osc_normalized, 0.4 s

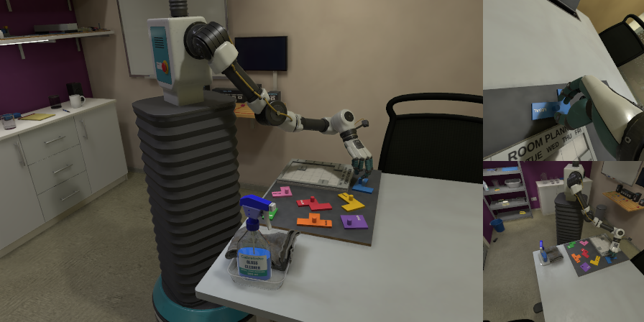R 477 -473 62, 0 0 -100, -16 -99 0, 25, tips 15 27 125, 23 66 125, 6 67 126, -10 40 66, -22 39 60. Base. Camera -603 -1260 664, 51 77 -38, 82 -57 -5

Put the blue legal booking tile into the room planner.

[0.004, -0.016, -0.017, 0.002, 0.000, -0.019, 0.49, 0.000, 0.000, 0.000, 0.000, 0.000, 0.000, 0.000, 0.000, 0.000, 0.000, 0.000, 0.000, 0.000, 0.000, 0.000, 0.000, 0.000, 0.000]
